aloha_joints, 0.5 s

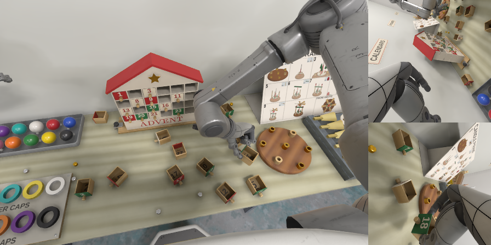R joints 88 44 -117 114 -103 96 -45, 391 -281 89, -44 -31 -84, 57 -82 0, 26, tips 14 20 134, 17 76 135, 7 49 68, -11 46 60. L joints 101 105 -120 106 -25 29 59, 588 427 342, 62 8 -78, -14 99 -1, 34, tips 13 -16 134, 16 -86 135, 7 -47 80, -11 -43 71. Torso joints 750. Base. Camera 128 -12 660, 59 -11 -80, -18 -98 0
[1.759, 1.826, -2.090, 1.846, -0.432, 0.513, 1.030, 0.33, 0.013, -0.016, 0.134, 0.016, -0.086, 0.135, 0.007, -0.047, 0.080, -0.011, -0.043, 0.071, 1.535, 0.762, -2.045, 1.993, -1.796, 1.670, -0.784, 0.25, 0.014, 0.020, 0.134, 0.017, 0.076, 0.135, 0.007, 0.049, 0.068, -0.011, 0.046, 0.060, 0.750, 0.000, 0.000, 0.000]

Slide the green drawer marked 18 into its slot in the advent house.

[1.760, 1.826, -2.090, 1.847, -0.435, 0.512, 1.033, 0.34, 0.013, -0.015, 0.134, 0.016, -0.086, 0.135, 0.007, -0.047, 0.080, -0.011, -0.043, 0.071, 1.652, 0.657, -2.080, 2.160, -2.076, 1.638, -0.981, 0.10, 0.015, 0.035, 0.132, 0.018, 0.063, 0.132, 0.007, 0.048, 0.068, -0.011, 0.046, 0.060, 0.750, 0.000, 0.000, 0.000]
